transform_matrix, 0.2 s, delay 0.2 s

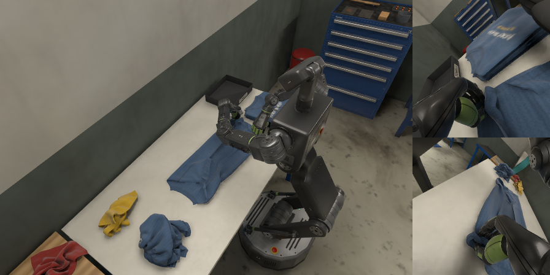R 273 -168 19, 0 1 -100, 3 100 1, 13, tips 16 38 121, 21 64 124, 4 68 124, -13 66 122, -27 68 110. L 479 -196 17, 0 -1 -100, -1 100 -1, 12, tips 16 -39 121, 21 -65 124, 4 -66 124, -12 -65 122, -28 -67 109. Base. Camera -244 962 1294, 45 -52 -73, -80 -60 -6
right matrix: -1.000 0.031 0.002 0.273 0.031 1.000 0.005 -0.168 -0.001 0.005 -1.000 0.019; gripper: 0.013; thumb: 0.016 0.038 0.121; index: 0.021 0.064 0.124; middle: 0.004 0.068 0.124; ring: -0.013 0.066 0.122; little: -0.027 0.068 0.110
left matrix: -1.000 -0.007 0.003 0.479 -0.007 1.000 -0.006 -0.196 -0.003 -0.006 -1.000 0.017; gripper: 0.012; thumb: 0.016 -0.039 0.121; index: 0.021 -0.065 0.124; middle: 0.004 -0.066 0.124; ring: -0.012 -0.065 0.122; little: -0.028 -0.067 0.109
base: 0.000 0.000 0.000

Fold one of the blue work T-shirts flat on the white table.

right matrix: -1.000 0.031 -0.001 0.273 0.031 1.000 0.001 -0.167 0.001 0.001 -1.000 0.017; gripper: 0.000; thumb: 0.016 0.043 0.120; index: 0.021 0.059 0.123; middle: 0.004 0.062 0.124; ring: -0.013 0.061 0.122; little: -0.027 0.063 0.110
left matrix: -1.000 -0.007 0.003 0.479 -0.007 1.000 -0.003 -0.192 -0.003 -0.003 -1.000 0.014; gripper: 0.000; thumb: 0.016 -0.044 0.120; index: 0.021 -0.059 0.123; middle: 0.004 -0.062 0.124; ring: -0.012 -0.061 0.122; little: -0.027 -0.063 0.109
